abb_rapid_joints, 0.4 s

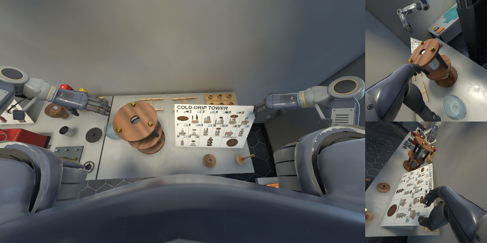R joints 99 49 -72 97 90 -101 -75, 334 -368 312, 2 5 -100, 34 94 5, 33, tips 15 23 124, 24 70 125, 7 70 125, -10 40 66, -22 39 59. L joints 82 81 -100 76 125 -86 -103, 378 382 309, 0 -8 -100, 4 100 -8, 96, tips 15 23 117, 21 -115 119, 4 -117 119, -13 -117 116, -28 -114 95. Torso joints 769. Base. Head -3 66. Camera 92 -3 827, 41 -2 -91, -5 -100 0
T_ROB_R: MoveAbsJ [98.6,49.3,-71.8,96.6,89.8,-100.8,-75.0], vmax, fine, tool0;
T_ROB_R: g_MoveTo 32.8;
T_ROB_R: Set_thumb [15.4,22.6,124.1];
T_ROB_R: Set_index [23.8,70.5,125.0];
T_ROB_R: Set_middle [6.5,70.3,125.3];
T_ROB_R: Set_ring [-10.0,40.5,66.1];
T_ROB_R: Set_little [-21.8,39.3,59.2];
T_ROB_L: MoveAbsJ [82.1,81.1,-99.9,75.9,125.0,-85.7,-102.9], vmax, fine, tool0;
T_ROB_L: g_MoveTo 96.0;
T_ROB_L: Set_thumb [15.1,22.7,117.2];
T_ROB_L: Set_index [21.3,-114.6,118.8];
T_ROB_L: Set_middle [4.2,-117.2,118.8];
T_ROB_L: Set_ring [-12.6,-116.7,115.9];
T_ROB_L: Set_little [-28.4,-113.8,95.4];
Set_torso [768.8];
Set_base [0.0,0.0,0.0];
Set_head [-2.9,65.9];

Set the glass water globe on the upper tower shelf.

T_ROB_R: MoveAbsJ [98.7,49.1,-71.9,96.5,89.6,-100.7,-75.2], vmax, fine, tool0;
T_ROB_R: g_MoveTo 33.4;
T_ROB_R: Set_thumb [15.2,22.6,124.0];
T_ROB_R: Set_little [-21.5,39.3,59.3];
T_ROB_L: MoveAbsJ [77.8,71.2,-106.0,64.4,117.3,-77.7,-110.6], vmax, fine, tool0;
T_ROB_L: Set_thumb [15.1,22.2,118.0];
T_ROB_L: Set_index [20.4,-115.5,118.3];
T_ROB_L: Set_middle [4.2,-116.2,119.1];
T_ROB_L: Set_ring [-12.7,-116.9,115.1];
T_ROB_L: Set_little [-28.4,-113.9,95.6];
Set_torso [770.0];
Set_base [-0.1,-0.1,0.0];
